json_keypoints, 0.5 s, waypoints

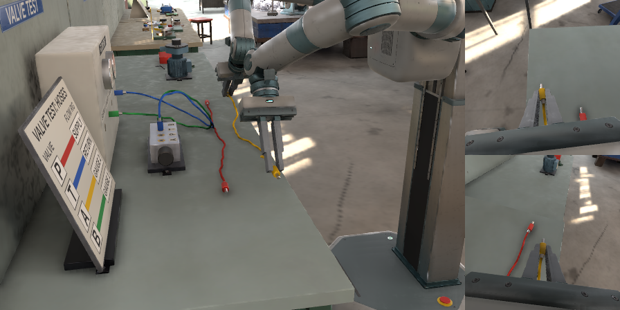R 561 -306 72, 11 -70 -71, -99 -16 0, 14. L 556 396 75, 1 59 -81, 99 8 7, 14. Base. Camera 805 1400 526, -14 -92 -38, -99 16 -2
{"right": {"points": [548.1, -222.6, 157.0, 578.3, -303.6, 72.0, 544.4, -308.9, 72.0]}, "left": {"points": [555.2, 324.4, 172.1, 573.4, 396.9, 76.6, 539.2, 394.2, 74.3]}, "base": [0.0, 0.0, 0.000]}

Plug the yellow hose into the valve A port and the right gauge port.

{"right": {"points": [601.7, -171.7, 296.3, 664.6, -230.0, 211.7, 649.4, -243.0, 211.7]}, "left": {"points": [619.9, 297.1, 328.9, 645.3, 316.7, 212.8, 627.1, 309.1, 209.3]}}
